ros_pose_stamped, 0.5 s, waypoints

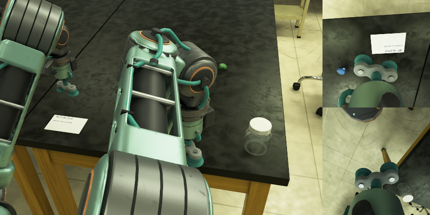R 456 54 263, 0 0 -100, 0 100 0, 40. L 365 557 149, 0 0 -100, -45 89 0, 40. Camera 197 -299 727, 39 67 -62, 85 -53 -4
right_pose: {position: {x: 0.4555, y: 0.0539, z: 0.2633}, orientation: {x: 0.000, y: -1.000, z: -0.001, w: 0.000}}
right_gripper: {position: 0.0400}
left_pose: {position: {x: 0.3649, y: 0.5566, z: 0.1491}, orientation: {x: 0.233, y: -0.972, z: 0.001, w: 0.002}}
left_gripper: {position: 0.0400}

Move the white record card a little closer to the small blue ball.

right_pose: {position: {x: 0.4556, y: 0.0546, z: 0.2631}, orientation: {x: 0.000, y: -1.000, z: 0.000, w: 0.000}}
left_pose: {position: {x: 0.3423, y: 0.5941, z: 0.0560}, orientation: {x: 0.377, y: -0.926, z: -0.003, w: 0.004}}
